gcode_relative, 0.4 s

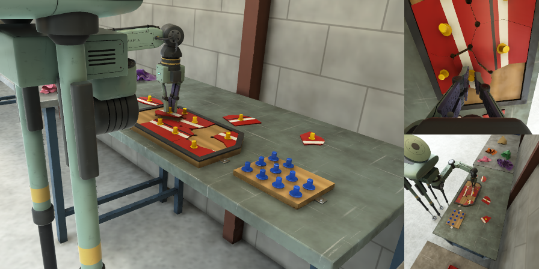R 596 259 58, -1 0 -100, -99 13 1, 11. Base. Camera -132 -711 446, 63 68 -37, 75 -66 6

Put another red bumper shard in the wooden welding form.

G91 G1 X-0.6 Y0.6 Z-2.7 A-0.2 B0.0 C-0.1 S0.4
